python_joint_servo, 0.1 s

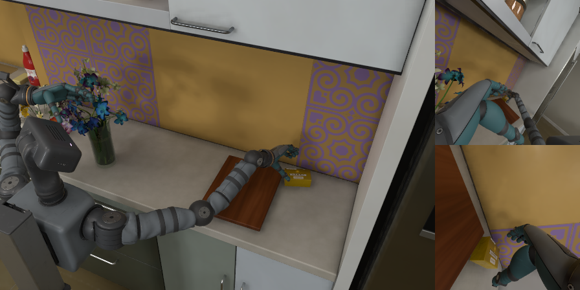R joints 76 48 -38 43 39 -46 -33, 638 -557 87, 28 -64 -72, 96 18 22, 92, tips 15 -7 124, 21 100 125, 4 100 125, -13 101 121, -28 100 104. L joints 97 48 -18 116 110 -72 87, 262 46 418, -20 -91 -35, -91 31 -27, 96, tips 15 12 123, 21 -106 124, 4 -106 125, -13 -107 122, -28 -104 102. Torso joints 621. Camera -449 -754 1070, 70 32 -63, 41 -91 0
right.servo_j([1.318, 0.839, -0.672, 0.745, 0.677, -0.795, -0.584])
right.gripper.move(0.092)
right.move_thumb(0.015, -0.007, 0.124)
right.move_index(0.021, 0.100, 0.125)
right.move_middle(0.004, 0.100, 0.125)
right.move_ring(-0.013, 0.101, 0.121)
right.move_little(-0.028, 0.100, 0.104)
left.servo_j([1.691, 0.837, -0.319, 2.027, 1.924, -1.262, 1.522])
left.gripper.move(0.096)
left.move_thumb(0.015, 0.012, 0.123)
left.move_index(0.021, -0.106, 0.124)
left.move_middle(0.004, -0.106, 0.125)
left.move_ring(-0.013, -0.107, 0.122)
left.move_little(-0.028, -0.104, 0.102)
torso.move(0.621)

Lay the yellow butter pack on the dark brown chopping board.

right.servo_j([1.289, 0.797, -0.679, 0.655, 0.665, -0.683, -0.618])
right.gripper.move(0.090)
right.move_thumb(0.015, -0.006, 0.124)
right.move_index(0.021, 0.099, 0.125)
right.move_ring(-0.013, 0.100, 0.121)
left.servo_j([1.689, 0.838, -0.319, 2.029, 1.924, -1.261, 1.522])
